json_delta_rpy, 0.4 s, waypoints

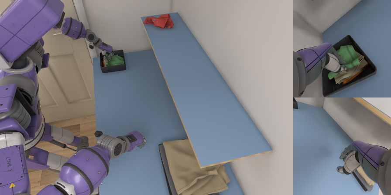R 421 -236 923, -4 8 -100, 87 49 0, 28, tips 15 25 124, 21 68 125, 4 68 125, -12 69 122. L 372 545 816, -9 1 -100, -100 2 9, 0, tips 14 -37 125, 20 -51 126, 3 -52 126, -13 -47 122. Base. Camera 416 -625 1700, 13 64 -76, 97 -23 -3

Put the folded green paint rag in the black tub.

{"right": {"position": {"x": 0.1, "y": 0.0, "z": 0.0}, "thumb": {"thumb_x": 0.1, "thumb_y": -0.2, "thumb_z": 0.0}, "index": {"index_x": 0.2, "index_y": -0.6, "index_z": 0.1}, "middle": {"middle_x": 0.0, "middle_y": -0.1, "middle_z": 0.0}, "ring": {"ring_x": 0.0, "ring_y": -0.1, "ring_z": 0.0}}, "left": {"position": {"x": -12.7, "y": 0.4, "z": -4.0}, "rotation": {"roll": -0.5, "pitch": 0.7, "yaw": 0.0}, "thumb": {"thumb_x": 3.6, "thumb_y": -21.2, "thumb_z": -7.3}, "index": {"index_x": -0.9, "index_y": 12.7, "index_z": -4.5}, "middle": {"middle_x": 0.7, "middle_y": 7.1, "middle_z": -3.4}, "ring": {"ring_x": 0.0, "ring_y": 0.1, "ring_z": 0.0}}, "base": {"forward": -0.1, "left": -0.2, "turn_left": 0.0}}
